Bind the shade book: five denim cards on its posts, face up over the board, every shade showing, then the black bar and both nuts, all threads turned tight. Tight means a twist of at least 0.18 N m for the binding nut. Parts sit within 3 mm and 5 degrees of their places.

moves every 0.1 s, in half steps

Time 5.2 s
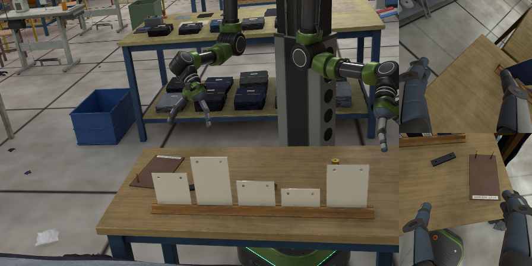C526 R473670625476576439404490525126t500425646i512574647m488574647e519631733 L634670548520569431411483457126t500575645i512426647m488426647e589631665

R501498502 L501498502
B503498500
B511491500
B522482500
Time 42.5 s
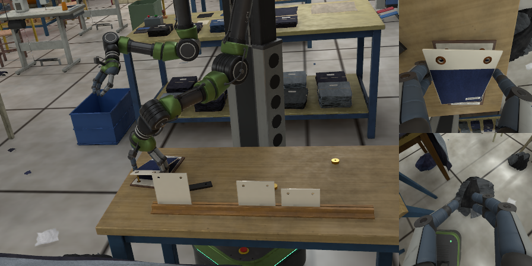C526 R374660702453574452428500570024t500479645i512520647m488520647e473632737 L437693583502600506409499542102t500559646i512440647m488441647e515626631

hold
L501500502
L501504502502500499500
L501508502506500499500
L503510501508500498500
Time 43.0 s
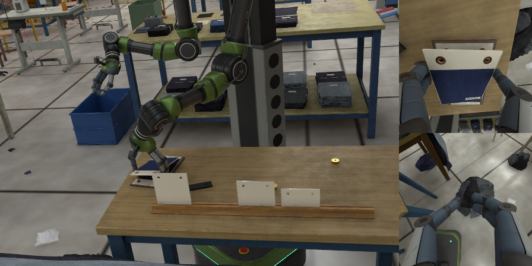C526 R374660702453574452428500570024t500479645i512520647m488520647e473632737 L437693583502600508409499542102t500559646i512440647m488441647e514625630

L503510501508500498500
L502510499508500498500
L503510501509500496500
L503510501509500496500
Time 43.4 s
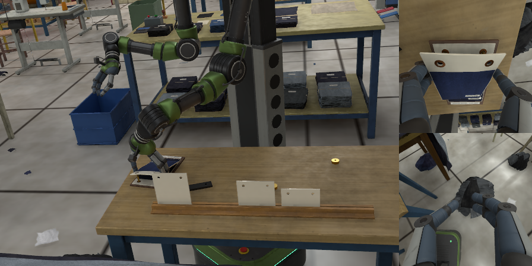C526 R374660702453574452428500570024t500479645i512520647m488520647e473632737 L437695583503599512409498542102t500559646i512440647m488441647e513624628

L503510501510500497500
L501510502510500497500m500501500
L501508502
Lt500499500
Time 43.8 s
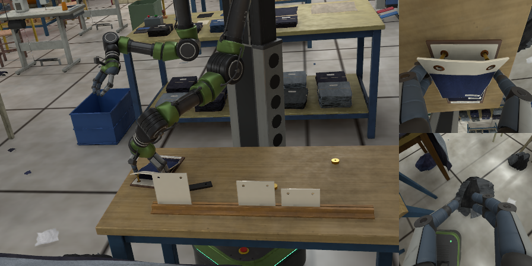C526 R374660702453574452428500570024t500479645i512520647m488520647e473632737 L437697583505598517409497541102t500559646i512440647m488441647e510623626

L503504501
hold
hold
L503492501
L503480501
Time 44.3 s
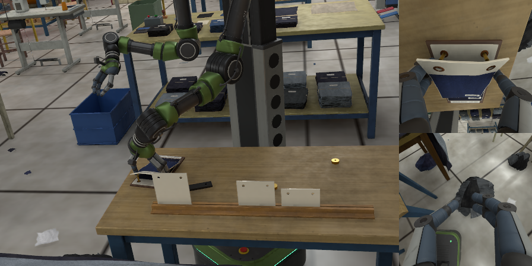C526 R374660702454574452428500570024t500479645i512520647m488520647e473632737 L437697583506598517409498541101t500559646i512440647m488441647e510623625

L504474504500498504500i500502500
L504472509497496508500i500501500
L508480516497492513500
L508488521495490513500
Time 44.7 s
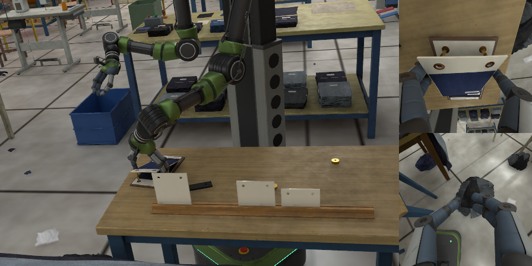C526 R374660702454574452428500570024t500479645i512520647m488520647e473632737 L437693584502599517408495540101t500559646i512441647m488441647e513624628

L509494522495488516500
L507498519494490514500
L507500514
L504498507498496505500
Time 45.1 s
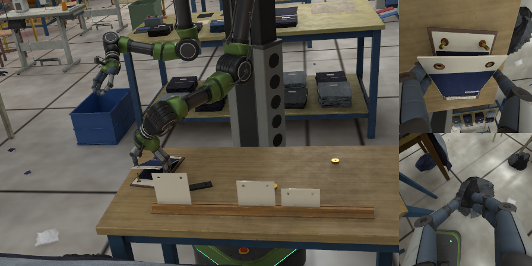C526 R374660702453574452428500570024t500479645i512520647m488520647e473632737 L438692587494599514407489535101t500559646i512441647m488441647e519627633

hold
hold
hold
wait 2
L500500496505500497500
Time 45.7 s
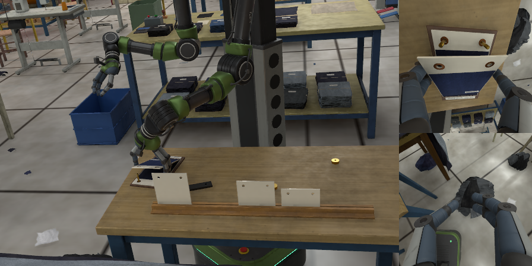C526 R374660702453574452428500570024t500479645i512520647m488520647e473632737 L438692587493599514407489534101t500559646i512441647m488441647e519628634

L497502490513498494500
L496502482519498488500
L494502479524498486500
L494502479523498484500
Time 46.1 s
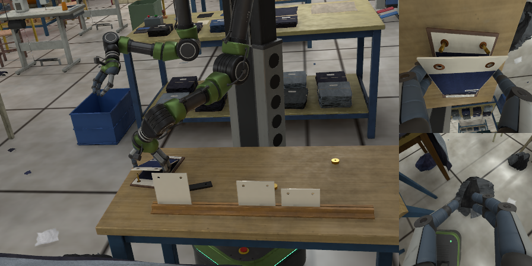C526 R374660702453574452428500570024t500479645i512520647m488520647e473632737 L437693586497598522406490533101t500559646i512441647m488441647e515625629

L496502482520498486500
L499500489513498491500
hold
hold
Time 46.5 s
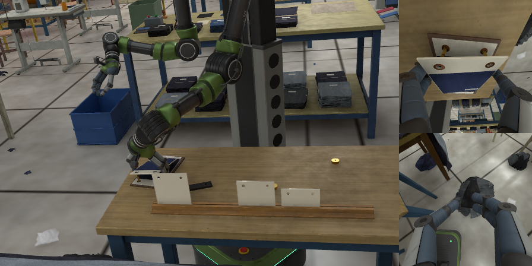C526 R374660702454574452428500570024t500479645i512520647m488520647e473632737 L437693583503595531405493531101t500559646i512441647m488441647e510621622

hold
hold
hold
L498502501505500497500
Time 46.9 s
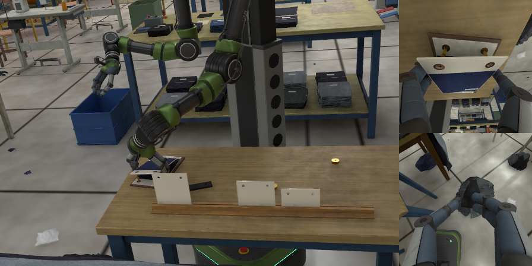C526 R374660702453574452428500570024t500479645i512520647m488520647e473632737 L437693583503595531405493531101t500559646i512441647m488441647e509621622

L498502501512500496500
L499504503515500495500
L501506502516500492500
L503508501514500493500
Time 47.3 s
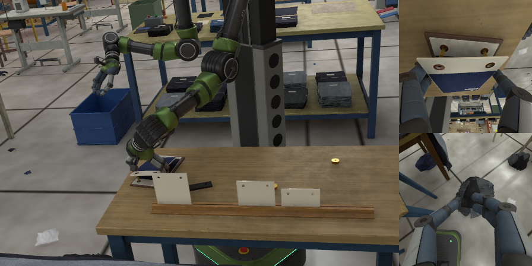C526 R374660702453574452428500570024t500479645i512520647m488520647e473632737 L437694584506593537405494530101t500559646i512441647m488441647e507619618

L503510501511500495500
hold
hold
hold
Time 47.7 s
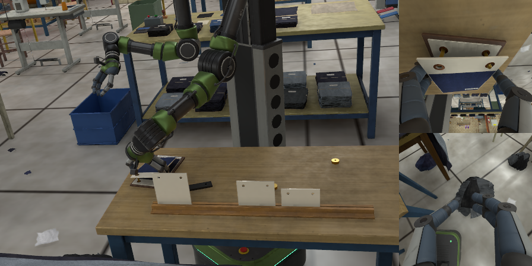C526 R374660702453574452428500570024t500479645i512520647m488520647e473632737 L437695584508591542405495530101t500559646i512441647m488441647e504616615

hold
hold
L503502501499500498500
L503502501500500496500
L503502501
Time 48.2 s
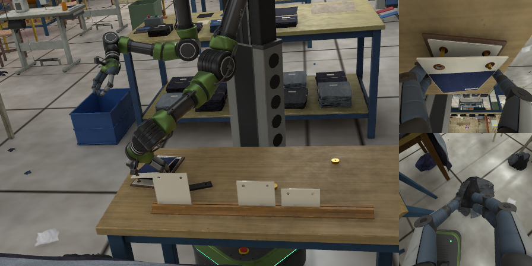C526 R374660702453574452428500570024t500479645i512520647m488520647e473632737 L437696584509591541405496530101t500559646i512441647m488441647e504616615

hold
hold
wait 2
L503498501
Lt500501500i500499500m500499500
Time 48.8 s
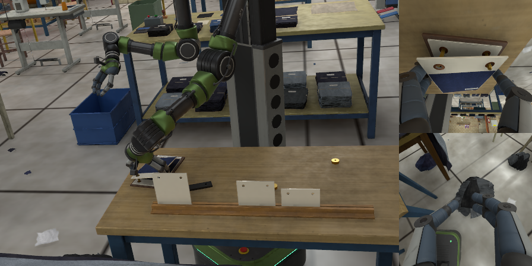C526 R374660702453574452428500570024t500479645i512520647m488520647e473632737 L437696584510590541405497530101t500559646i512441647m488441647e503616615

Lt500503500i500498500m500497500
Lt500504500i500496500m500496500
Lt500505500i500495500m500495500
Lt500508500i500490500m500493500
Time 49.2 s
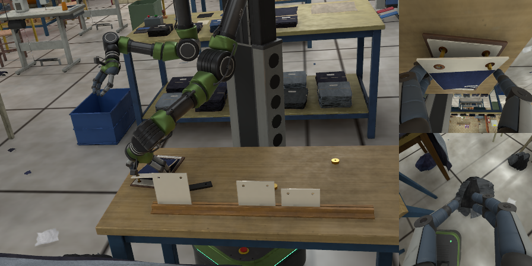C526 R374660702453574452428500570024t500479645i512520647m488520647e473632737 L437696584510590542405497530107t500562646i512439647m488438647e503616615

Lt500507500
Li500496500
hold
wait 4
L503478501498500501500t500499500
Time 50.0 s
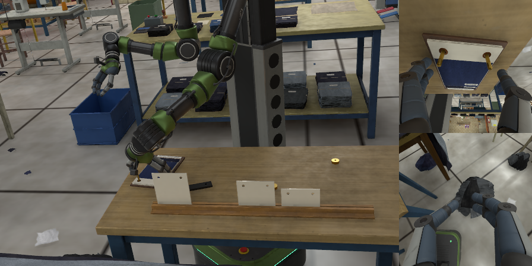C526 R374660702453574452428500570024t500479645i512520647m488520647e473632737 L437696584510590542405497530122t500570646i512431647m488431647e503616615

L505456497494498501500t500496501i500503501m500503501
L515436486484498504500t500497500i500503500m500503500
L526428476472498507500t500497501i500503501m500503501
L537432466462498508500t500492501i500506501m500506501
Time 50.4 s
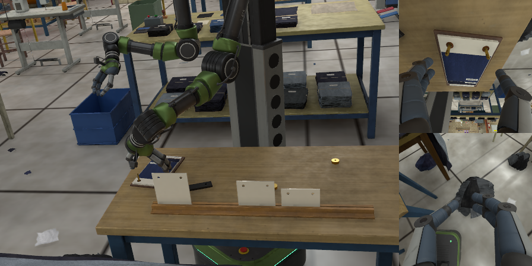C526 R374660702454574452428500570024t500479645i512520647m488520647e473632737 L438688582508593535405497530116t500567646i512434647m488434647e508620619

L541444462455496509500t500499500i500500499m500500499
L542458459452496511500t500495501i500504501m500503501
L540470460450496511500t500504499i500498499m500497499
L540478460450496511500
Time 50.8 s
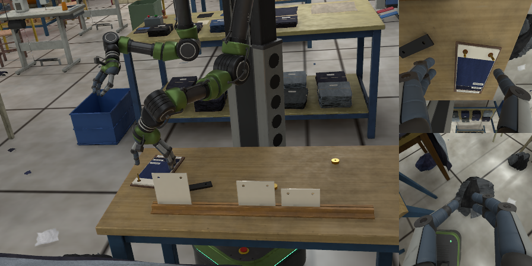C526 R374660702453574452428500570024t500479645i512520647m488520647e473632737 L444681575502599511404499528110t500563647i512436648m488436648e517626628

L539484461450496511500
L537486462449496510500t500502499
L536490464449498510500
L534492465449498510500
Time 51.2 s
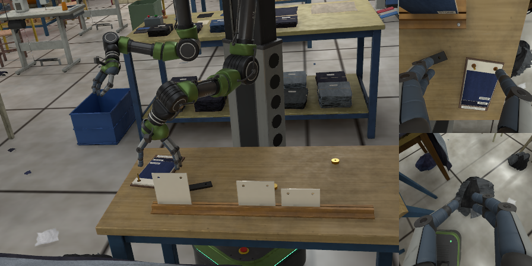C526 R374660702454574452428500570024t500479645i512520647m488520647e473632737 L449679569497599488404500526115t500567646i512434647m488434647e525629637

L532494466450498511500
L532496466448496512500
L531498469448496512500
L530498470448496512500
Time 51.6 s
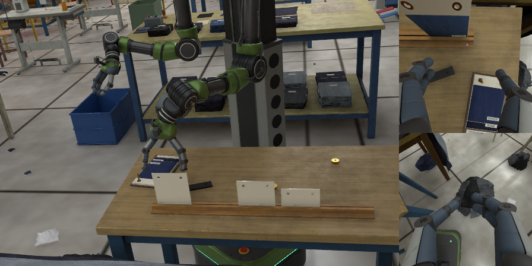C526 R374660702453574452428500570024t500479645i512520647m488520647e473632737 L454678562491590458403501524116t500567646i512434647m488434647e533631646

L528500471449496510500
L524500472449496510500
L522502473447498511500
L522502476448498512500
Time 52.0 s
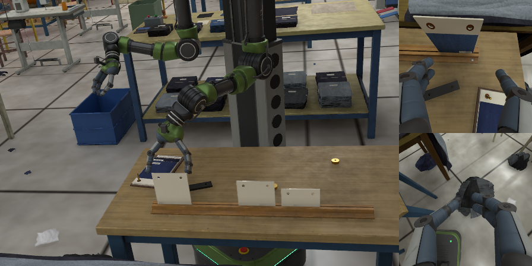C526 R374660702453574452428500570024t500479645i512520647m488520647e473632737 L458678556488575435402503522116t500567646i512434647m488434647e539632654

L520502477448498512500
L520502477448496512500
L516502479450496511500
L515504481454498511500
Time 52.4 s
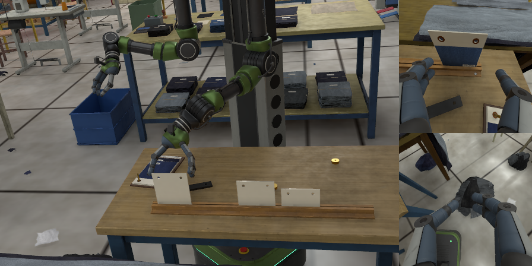C526 R374660702453574452428500570024t500479645i512520647m488520647e473632737 L461678552484554417402502520116t500567646i512434647m488434647e543632658

L513502485458498510500
L509502487464498509500
L508500489470498506500
L509500491476496505500
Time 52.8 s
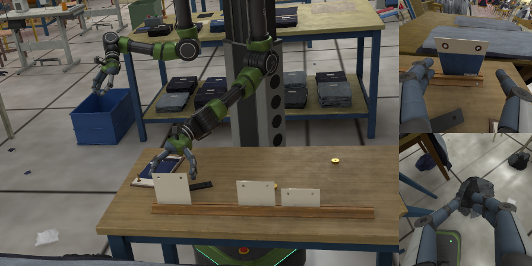C526 R374660702454574452428500570024t500479645i512520647m488520647e472632737 L462678550483535408402501519116t500567646i512434647m488434647e544631659

L508500494478498504500
L508500494479498504500
L505500493479498504500
L505498493479498504500
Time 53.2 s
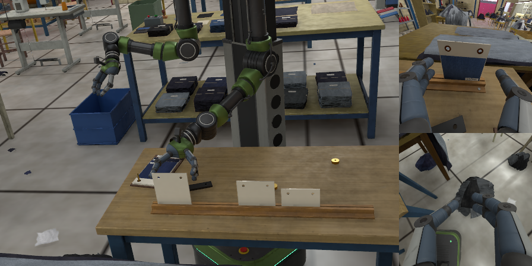C526 R374660702453574452428500570024t500479645i512520647m488520647e473632737 L463678548483525405402501518116t500567646i512434647m488434647e543632658

L505498493478498504500
L507498492478496504500
L507498492479496506500
L505498493480496505500
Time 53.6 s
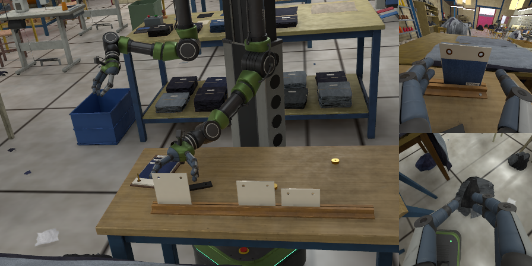C526 R374660702453574452428500570024t500479645i512520647m488520647e473632737 L463678547484515402401501517116t500567646i512434647m488434647e541632656

L504498496484498504500
hold
hold
hold
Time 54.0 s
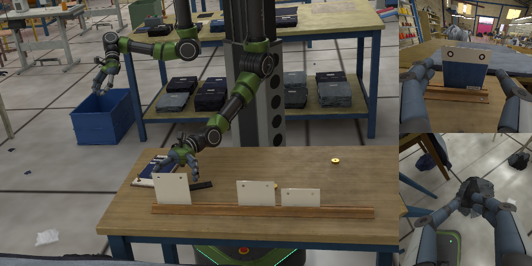C526 R374660702454574452428500570024t500479645i512520647m488520647e473632737 L463678547484506401401500516116t500567646i512434647m488434647e540632655

hold
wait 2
L500502487
L498504474
L497506462503500501500
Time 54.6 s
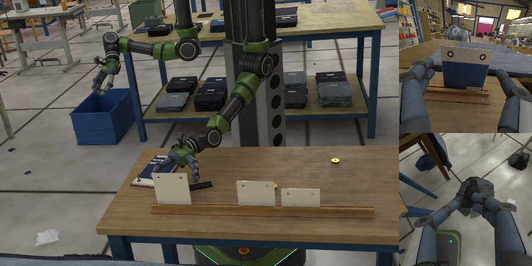C526 R374660702453574452428500570024t500479645i512520647m488520647e473632737 L463678545485506401401500516116t500567646i512434647m488434647e539632653

L496504460
L498504465
L497500472
hold
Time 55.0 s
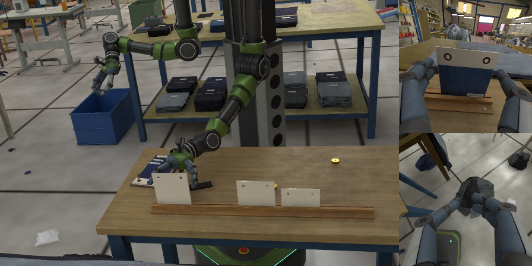C526 R374660702454574452428500570024t500479645i512520647m488520647e473632737 L463679539484507401401500516116t500567646i512434647m488434647e536632649

hold
hold
L502500499
hold
hold
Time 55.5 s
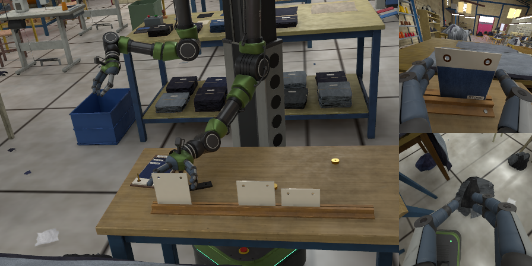C526 R374660702453574452428500570024t500479645i512520647m488520647e473632737 L462679538484507401401500516116t500567646i512434647m488434647e535632649

Lt500496500i500504500m500503500
Lt500495500m500504500
Li500504500m500504500
Lt500495500i500504500m500504500
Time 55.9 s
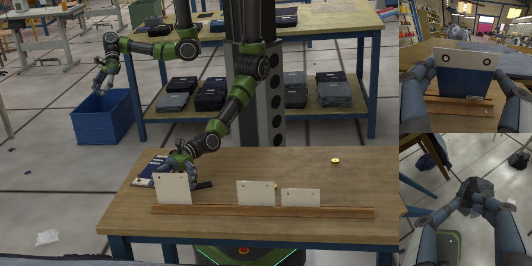C526 R374660702453574452428500570024t500479645i512520647m488520647e473632737 L462679538484507401401500516107t500562646i512438647m488438647e535632648

Li500504500m500504500
Lt500501500i500499500m500504500
Lt500499500i500501500m500501500
Lm500499500
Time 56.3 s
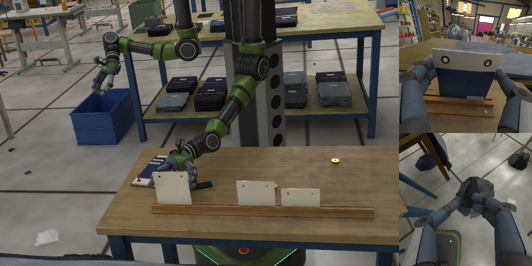C526 R374660702453574452428500570024t500479645i512520647m488520647e473632737 L462679538484507401401500516106t500562645i512439647m488440647e535632648

Lt500497500m500499500
Lm500501500
hold
hold
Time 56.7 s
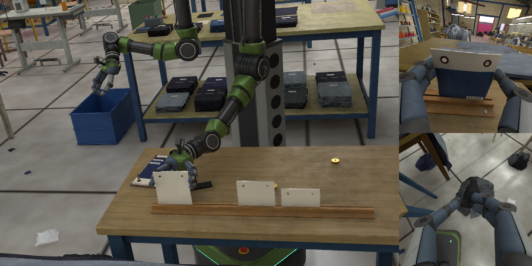C526 R374660702453574452428500570024t500479645i512520647m488520647e473632737 L462679538484507401401500516105t500561645i512439647m488439647e535632648

L503480501
L501462502500502500500
L499452503505502497500
L498454505510502497500
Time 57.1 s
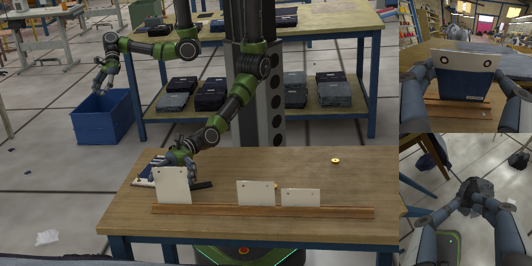C526 R374660702453574452428500570024t500479645i512520647m488520647e473632737 L462674538484509402401500516105t500561645i512439647m488439647e536632650

L499462507515502495500
L499472507518502496500
L499478507520502495500
L500484509521502494500
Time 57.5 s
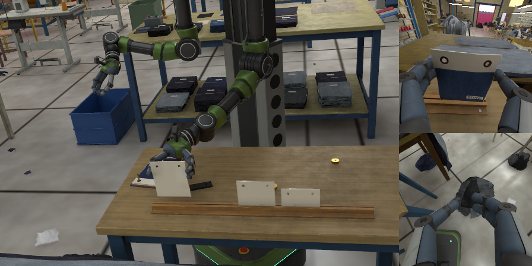C526 R374660702453574452428500570024t500479645i512520647m488520647e473632737 L461670539482519403402501518105t500561645i512439647m488439647e539632654

L498484510522502496500
L499486512522500496500
L498488514524500495500
L497490517528500493500
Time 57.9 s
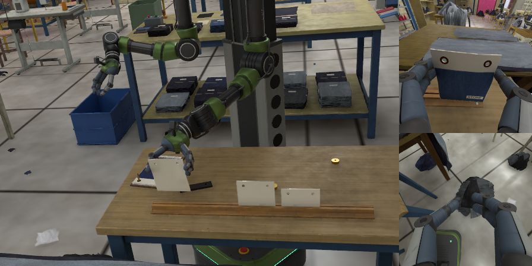C526 R374660702453574452428500570024t500479645i512520647m488520647e473632737 L460668541482530406402501519105t500561645i512439647m488439647e540632655

L494492523533502490500
L490492529541502488500
L487496538545502487500
L485498546549502487500
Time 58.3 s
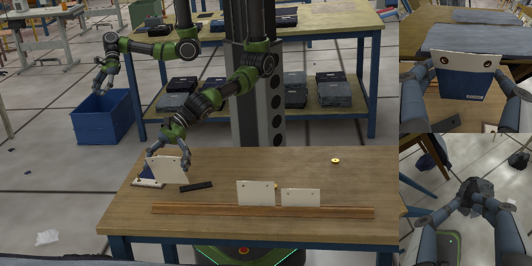C526 R374660702453574452428500570024t500479645i512520647m488520647e473632737 L458668546482550415402503522105t500561645i512439647m488439646e541632655

L482504554551502486500
L478508560551502486500
L474514564551504486500
L468520570552504488500
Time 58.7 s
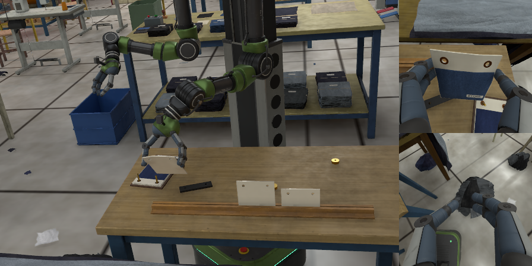C526 R374660702453574452428500570024t500479645i512520647m488520647e473632737 L454670556485572432403504525105t500561645i512439647m488439646e538632653

L466526575552504488500
L461532579552504488500
L459540585552506488500
L457546588552506488500
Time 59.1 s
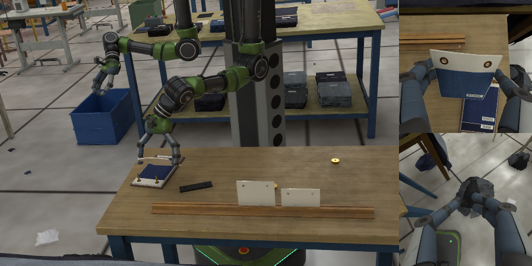C526 R374660702453574452428500570024t500479645i512520647m488520647e473632737 L448676568489589455404503528105t500561645i512439647m488439646e534631649

L457554593552506488500
L455560594549504487500
L461558584544504489500
L468552567534504492500
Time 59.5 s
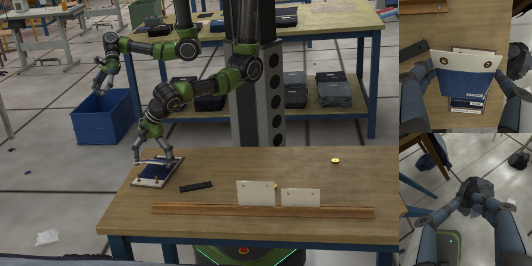C526 R374660702453574452428500570024t500479645i512520647m488520647e473632737 L441685583495598479405502531105t500561645i512440647m488439646e528631644

L480536546522502496500
L489522528
L495510513506500499500
hold
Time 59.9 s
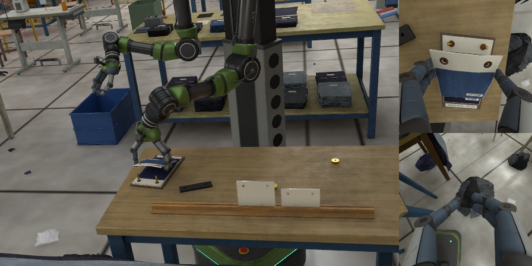C526 R374660702453574452428500570024t500479645i512520647m488520647e473632737 L439689587496599486405501531105t500561645i512439647m488439646e526630643

hold
hold
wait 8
L497506486512500496500
L493512472521500494500
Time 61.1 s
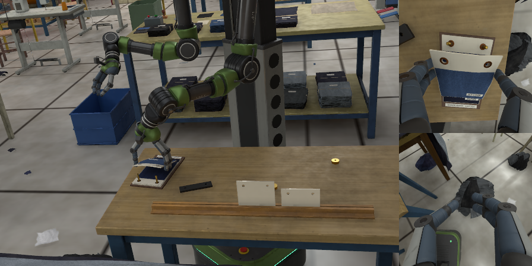C526 R374660702453574452428500570024t500479645i512520647m488520647e473632737 L439690587497599488405501532105t500561645i512439647m488439646e525630642

L490514462528500493500
L489512465527500496500
L494508474519500497500
L498502487
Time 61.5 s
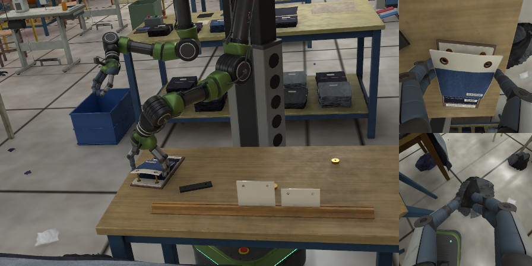C526 R374660702454574452428500570024t500479645i512520647m488520647e473632737 L437692582500600502405499531105t500561645i512439647m488439646e517627634

hold
hold
hold
hold
